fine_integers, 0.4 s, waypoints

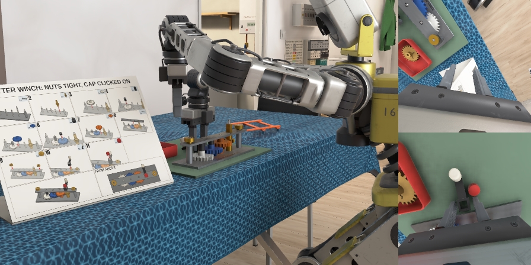R 502 -15 30, 0 0 -100, -27 -96 0, 38. L 441 256 180, 0 0 -100, -48 88 0, 41. Base. Camera -129 1415 367, 40 -90 -19, -92 -40 0
50212,-1503,2988,-31085,4256,9,3845,44119,25617,17951,7719,-30431,31,4084,0,0,0

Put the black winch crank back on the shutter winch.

50216,-1498,3016,-31109,4266,76,45,44120,25620,17950,7720,-30430,32,4084,2,0,0
